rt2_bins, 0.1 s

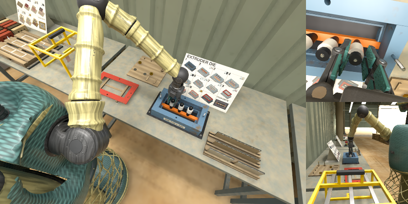R 506 -512 115, -1 0 -100, 36 93 0, 35. Base. Camera -53 -471 863, 56 9 -82, 23 -97 5

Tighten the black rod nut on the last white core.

0 128 128 128 127 128 170 182 128 128 128
